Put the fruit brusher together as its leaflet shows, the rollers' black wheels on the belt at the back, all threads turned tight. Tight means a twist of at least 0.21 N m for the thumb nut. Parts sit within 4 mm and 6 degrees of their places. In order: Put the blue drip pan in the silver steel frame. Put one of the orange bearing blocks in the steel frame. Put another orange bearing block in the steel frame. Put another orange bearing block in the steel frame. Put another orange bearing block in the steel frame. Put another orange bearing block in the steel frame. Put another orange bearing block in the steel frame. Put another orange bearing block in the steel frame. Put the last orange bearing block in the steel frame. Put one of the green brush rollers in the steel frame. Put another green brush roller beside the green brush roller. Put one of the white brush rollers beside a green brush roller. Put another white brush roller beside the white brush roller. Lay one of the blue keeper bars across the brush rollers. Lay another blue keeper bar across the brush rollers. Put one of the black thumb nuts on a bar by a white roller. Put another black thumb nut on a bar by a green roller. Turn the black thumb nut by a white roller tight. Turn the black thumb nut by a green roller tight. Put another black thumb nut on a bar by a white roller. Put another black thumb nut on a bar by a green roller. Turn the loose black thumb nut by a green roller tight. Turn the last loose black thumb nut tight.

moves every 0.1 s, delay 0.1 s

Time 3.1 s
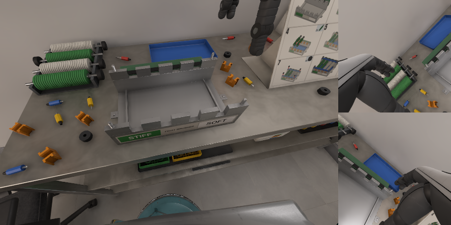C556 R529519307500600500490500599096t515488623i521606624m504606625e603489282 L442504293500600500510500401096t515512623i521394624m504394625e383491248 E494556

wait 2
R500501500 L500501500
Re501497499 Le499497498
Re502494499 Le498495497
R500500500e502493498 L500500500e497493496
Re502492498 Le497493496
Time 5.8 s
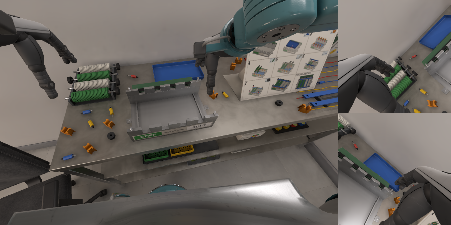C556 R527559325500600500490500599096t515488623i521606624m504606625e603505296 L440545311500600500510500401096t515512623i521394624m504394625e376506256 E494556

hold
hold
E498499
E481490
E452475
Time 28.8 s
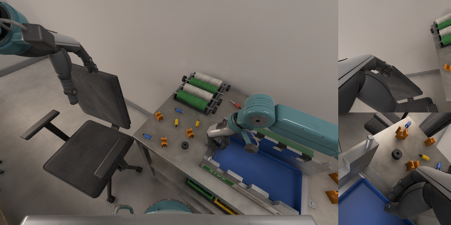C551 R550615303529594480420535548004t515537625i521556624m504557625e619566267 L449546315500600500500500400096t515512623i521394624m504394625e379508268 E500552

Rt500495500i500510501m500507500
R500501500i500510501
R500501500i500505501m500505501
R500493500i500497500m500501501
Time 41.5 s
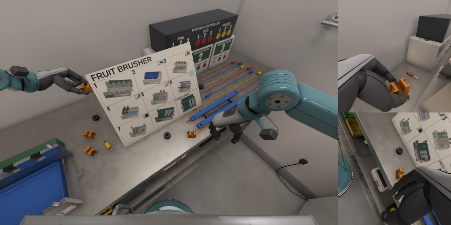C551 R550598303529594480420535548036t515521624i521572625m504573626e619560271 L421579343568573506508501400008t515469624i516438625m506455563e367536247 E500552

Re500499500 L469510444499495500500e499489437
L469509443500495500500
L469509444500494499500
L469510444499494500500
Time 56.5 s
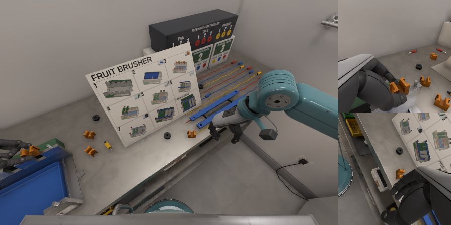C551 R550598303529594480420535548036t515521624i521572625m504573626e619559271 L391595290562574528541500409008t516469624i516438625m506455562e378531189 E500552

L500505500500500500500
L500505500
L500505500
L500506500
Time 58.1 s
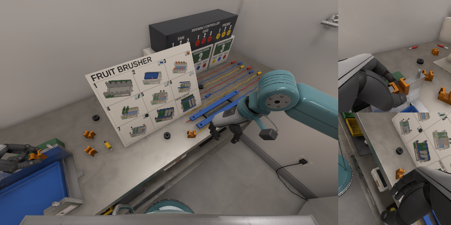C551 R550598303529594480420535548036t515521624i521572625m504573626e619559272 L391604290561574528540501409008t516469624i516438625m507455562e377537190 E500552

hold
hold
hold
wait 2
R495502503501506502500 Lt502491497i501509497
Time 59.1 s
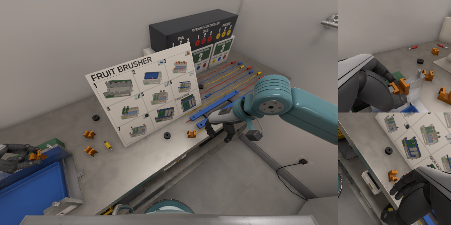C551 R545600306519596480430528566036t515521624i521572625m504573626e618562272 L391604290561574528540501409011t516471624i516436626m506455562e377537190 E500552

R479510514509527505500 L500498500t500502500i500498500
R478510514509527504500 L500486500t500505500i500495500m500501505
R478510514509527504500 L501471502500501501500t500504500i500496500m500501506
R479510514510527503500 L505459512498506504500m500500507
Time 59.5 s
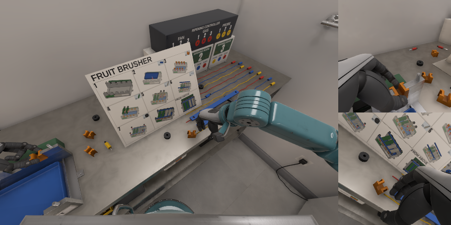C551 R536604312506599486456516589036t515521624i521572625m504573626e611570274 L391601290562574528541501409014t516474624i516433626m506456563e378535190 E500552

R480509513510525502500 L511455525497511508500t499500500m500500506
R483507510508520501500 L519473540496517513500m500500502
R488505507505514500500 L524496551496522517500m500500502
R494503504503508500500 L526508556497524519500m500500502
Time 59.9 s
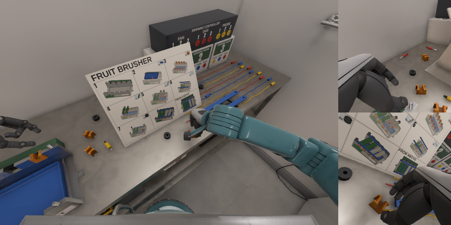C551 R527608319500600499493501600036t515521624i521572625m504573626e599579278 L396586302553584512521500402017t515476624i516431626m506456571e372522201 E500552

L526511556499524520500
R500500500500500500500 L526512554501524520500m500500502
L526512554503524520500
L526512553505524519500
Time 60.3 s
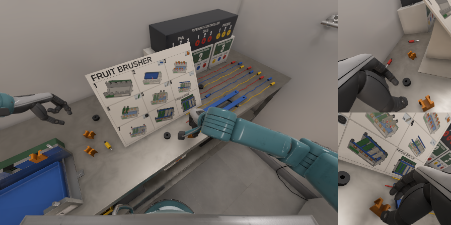C551 R526609319500600500497500600036t515521624i521572625m504573626e595581278 L407592325527596495485499401017t515476624i516431626m507456573e365531233 E500552

L526512550506523518500e515526560
L521510539506519514500
L515507527505514510500
L507504513503507506500
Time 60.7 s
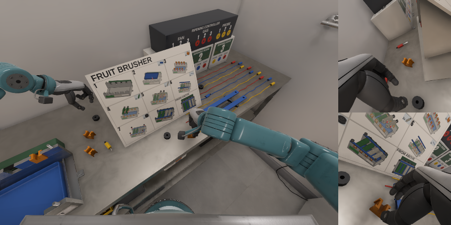C551 R526609319500600500497500600036t515521624i521572625m504573626e595581278 L415597344503600498455500411017t515476624i516431626m507456574e371543258 E500552

hold
L500500500
hold
hold
Lt500504501i500495501m499500504
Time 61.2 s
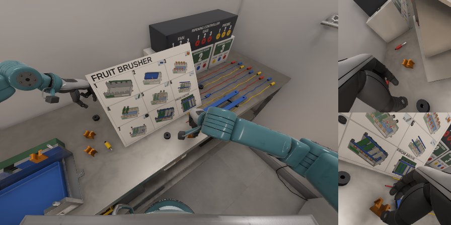C551 R526609319500600500497500600036t515521624i521572625m504573626e596581278 L417597346499600500452500412017t515476624i516431626m507456574e372544262 E500552

Lt500515502i500483502m499499520
Lt500526501i502476501m498478542
Lt500530498i504475498m498445545
Lt500523496i505480496m499447528
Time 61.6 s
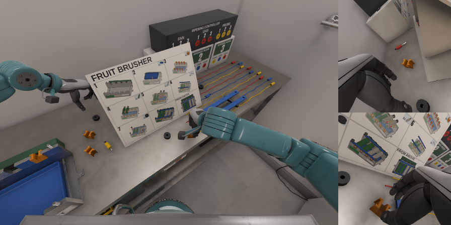C551 R526609319500600500497500600036t515521624i521572625m504573626e596581278 L417598346500600500452500412052t515495626i517410628m505446608e372544262 E500552

Lt500512497m500464508
Lm500482500
hold
hold
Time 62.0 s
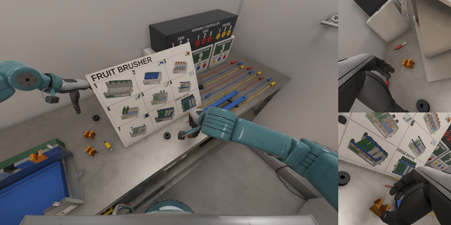C551 R526609319500600500497500600036t515521624i521572625m504573626e596581278 L417597346500600500452500412096t515512623i521394624m504396626e372544262 E500552

R500502500 L501500501500501500500t500498501i500501501m500500499
R499510498 L505502504500505500500t500489502i500511502m500506500
R499519497 L509505508500511500500t500484501i500517501m500512500
R500523499 L514508513500518500500m500513500
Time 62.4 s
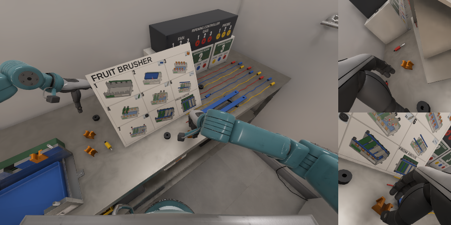C551 R526612319500600500497500600036t515521624i521572625m504573626e596582277 L418598348500600500447500415091t515505625i521402626m504398625e373545263 E500552

R500522500t500503500i500497500m500497500 L519510517500523500500t500491500i500510500m500512500
R500513500t500505500i500495500m500495500 L521511519500525500500t500490500i500510500m500512500
Rt500505500i500495500m500495500 L521511520500526500500t500486500i500512500m500512500
Rt500504500i500495500m500494500 L522511520500527500500i500511500m500512500
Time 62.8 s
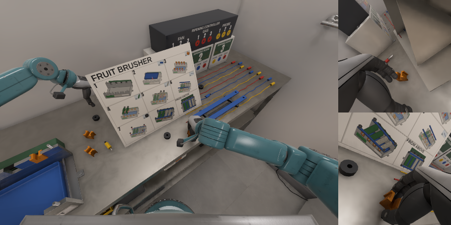C551 R526619319500600500497500600029t515525624i521569625m504569626e596584274 L426602355500600500422500438060t515491625i521418625m504414625e380549273 E500552

Rt500504500i500495500m500494500 L522511520500527500500t500491500i500505500m500511500
Rt500504500i500495500m500494500 L521511520501526500500t500498500i500505500m500505500
Rt500504500i500495500m500494500 L519510518501524500500t500497500m500504500
Rt500499500i500494500m500494500 L515508513500519501500t500499500i500502500m500501500
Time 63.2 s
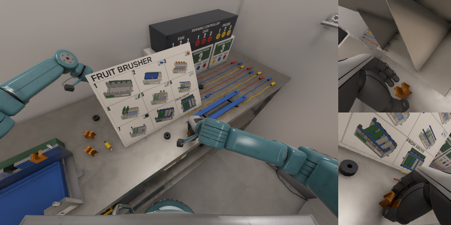C551 R526619318500600500497500600019t515529624i521563626m504562626e596584274 L435607363501600500404500473040t515481625i521426625m504426625e396554289 E500552

Rt500504499i500497499m500499499 L510505510500513501500t501493498i500505499m500504499
Rt501512497i500494498m500498498 L504503505501506501500t500498500i500501500m500501500
R500498500t502520494i499492496m500497497e501497504 Li500499500
R500486500t502519494i499490496m500495497 L499500500500500500500t500502501
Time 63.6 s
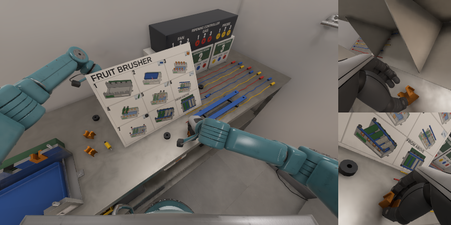C551 R526619318500600500497500600017t515529624i521561625m504561625e596584274 L439609366500600500401500489033t515477624i521430625m504428625e410553298 E500552

R503471503500499500500t501519494i499488496m500493497
R510457509500496500500t501518495 L500500500
R517449514500492500500
R523446519500490500500m501493498
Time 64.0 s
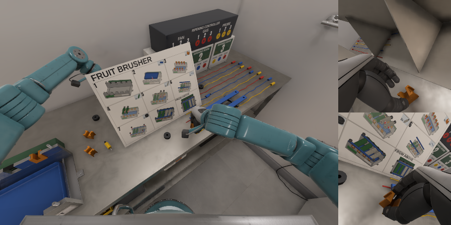C551 R529604321500600500493500600016t515530624i521561625m504561625e598580278 L439609366500600500401500489036t515478625i521428625m504428625e410552298 E500552

R526446522500489500500e523464509
R527447523500489500500e521464507
R525453522500490500500e517469504
R519477516500492500500
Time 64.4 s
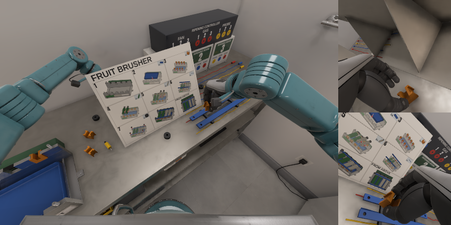C551 R540581330500600501477499597016t515530624i521561625m504561626e607565282 L439609366500600500401500489036t515478625i521428625m504428625e410553298 E500552

R512501510500495500500
R506509505
hold
hold
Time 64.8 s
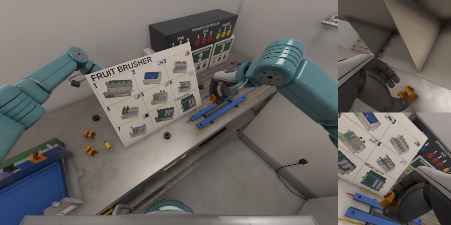C551 R544580334500600500471500596016t515530624i521561625m504561626e611561280 L439609366500600500401500489036t515478625i521428625m504428625e410553298 E500552

hold
L500510501
L500520502
L500523502
L500519501t500496500i500502500m500503500
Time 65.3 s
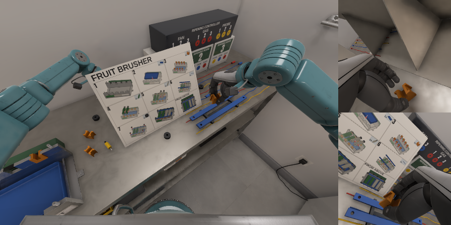C551 R544580334500600500471500596016t515530624i521561625m504561626e611562280 L439612367500600500401500489036t515478625i521428625m504428625e413554299 E500552

L500512500t500494500i500504500m500505500
Lt500494500i500504500m500505500
Lt500495500i500504500m500505500
Lt500495500i500504500m500505500
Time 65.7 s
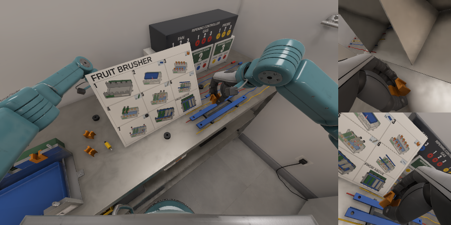C551 R544580334500600500471500596016t515530624i521561625m504561626e611562280 L439619367500600500401500489027t515473625i521431625m504432625e417556299 E500552

Lt500495500i500504500m500505500
Lt500495500i500505500m500505500
Lt500500499i500505500m500500499
Lt500495498i500502499m500502499
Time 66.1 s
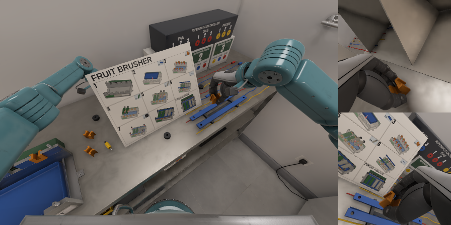C551 R544580334500600500471500596016t515530624i521561625m504561626e611562280 L439619367500600500401500489019t516470625i521435625m504437626e417556299 E500552

Lt501487496i500505498m500504498
Lt501480494i500508497m500506498
Lt501480494i500510497m500507498
L500498500t501482494
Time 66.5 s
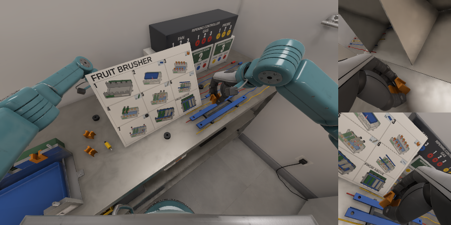C551 R544580334500600500471500596016t515530624i521561625m504561626e611562280 L439619367500600500401500489017t516468624i521436625m504437625e417556299 E500552

L500487500i499511496m501508497
L497475500500497500500e478490494
L489467498500488500500
L482465495500479500500
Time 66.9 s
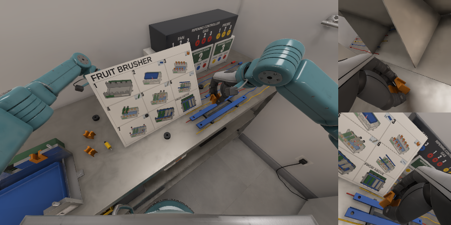C551 R544580334500600500471500596016t515530624i521561625m504561626e611562280 L439613367500600500401500487016t516468624i521436625m504437626e412554298 E500552

L478469493500474500500
L478474493500472499500
L478477494500471499500
L477478494500470500500
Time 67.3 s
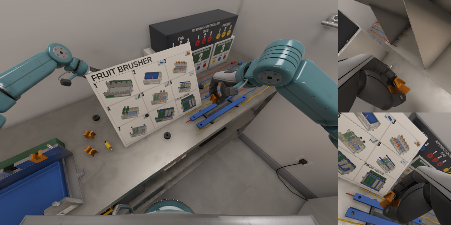C551 R544580334500600500471500596016t515530624i521561625m504561626e611562280 L430600365499600500412500453016t516468624i520436625m504437625e392550287 E500552

L477478494500471500500
L478479494500473499500
L482483495500478499500e485487484
L488488497500484499500
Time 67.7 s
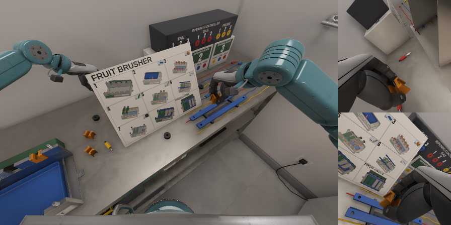C551 R544580334500600500471500596016t515530624i521561625m504561626e611562280 L420590362499600500439500420016t516468624i520436625m504437625e381545277 E500552

L494494499
L498498500499498500500
hold
L501500500
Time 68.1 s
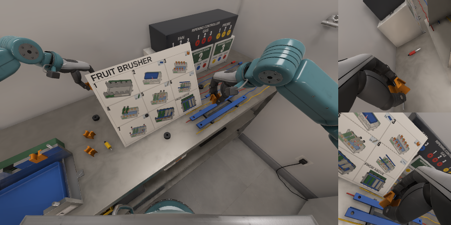C551 R544580334500600500471500596016t515530624i521561625m504561626e611562280 L417587361500600500452500413016t516468624i520436625m504437625e379542274 E500552

hold
B497503501
B493509504
B488516507
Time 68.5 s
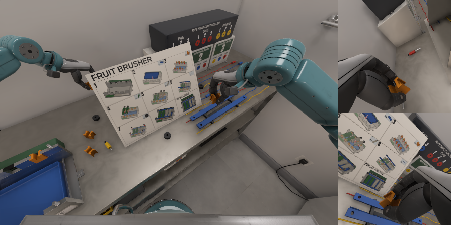C551 R544580334500600500471500596016t515530624i521561625m504561626e611562280 L417587361500600499452499413016t516468624i520436625m504437625e379542274 E500552

B482523510
B477529512
B474534515
B470538517
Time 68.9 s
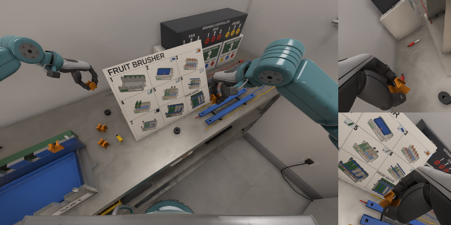C551 R544580334500600500471500596016t515530624i521561625m504561626e609562279 L417587361500600499452499413016t516468624i520436625m504437625e377542272 E500552

B466542519
B463546520
B461549521
B459551522
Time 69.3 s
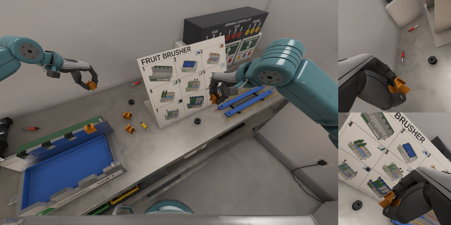C551 R544580334500600500471500596016t515530624i521561625m504561626e607562279 L417587361500600499452499413016t516468624i520436625m504437625e376542271 E500552

B458552523
B457553524
B457553524
B458552523
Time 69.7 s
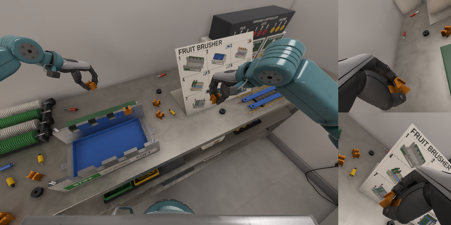C551 R544580334500600500471500596016t515530624i521561625m504561626e607562279 L417587361500600500451500413016t516468624i520436625m504437625e375542270 E500552

L500500500 B460550522
B462548521
B464545520
B467541518
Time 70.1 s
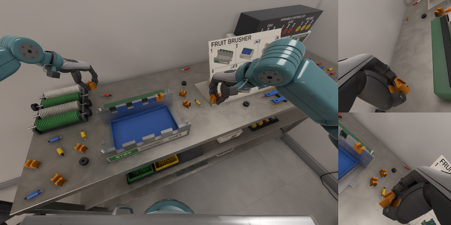C551 R544580334500600500471500596016t515530624i521561625m504561626e608562279 L417587361500600500451500413016t516468624i520436625m504437625e376542271 E500552

R501500500 B471537516
B475532514
B480526512
B484520509
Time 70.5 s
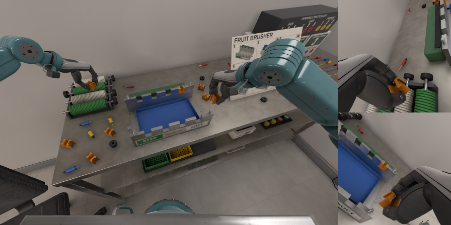C551 R544580334500600500471500596016t515530624i521561625m504561626e609562280 L417587361500600500451500413016t516468624i520436625m504437625e377542272 E500552

B489514506
B494507503
hold
hold
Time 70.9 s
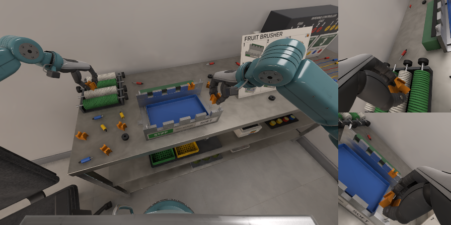C551 R544580334500600501471500596016t515530624i521561625m504561626e611562280 L417587361500600500451500413016t516468624i520436625m504437625e379542274 E500552

hold
hold
hold
hold
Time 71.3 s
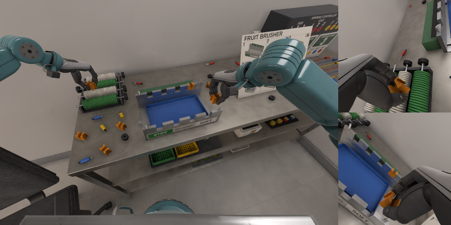C551 R544580334500600500471500596016t515530624i521561625m504561626e611562280 L417587361500600500451500413016t516468624i520436625m504437625e379542274 E500552

hold
L514500501500495500500
L530500501500490500500
L546500502501485501500
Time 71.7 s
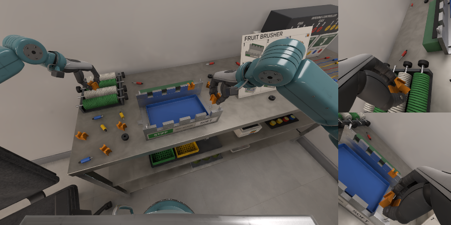C551 R544580334500600500471500596016t515530624i521561625m504561626e611562280 L419587361500600499454500411016t516468624i520436625m504437625e380542275 E500552

L556501503501481501500
L562501504501478500500
L563501504501477500500
L563500503501478500500e545503537
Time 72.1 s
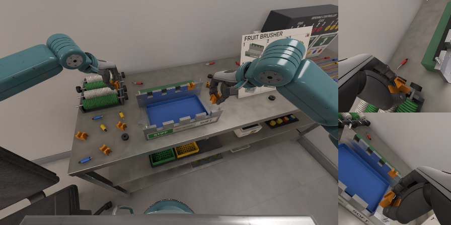C551 R544580334500600500471500596016t515530624i521561625m504561626e611562280 L445588363499600500483500401016t516468624i520436625m504437625e388543284 E500552

L562500503501478500500e552500536
L560504503501479500500e558502533
L556508503500481501500e559505526
L537516502500487500500e542508515
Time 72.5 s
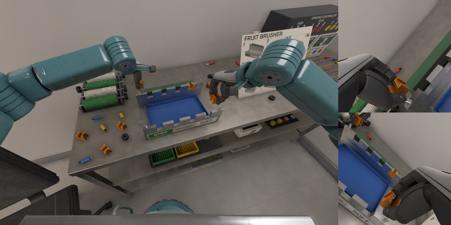C551 R544580334500600500471500596016t515530624i521561625m504561626e611561280 L471589364498600501515501401016t516468624i520436625m504437625e409545299 E500552

L517521501501494500500
L504516500501498500500
hold
hold
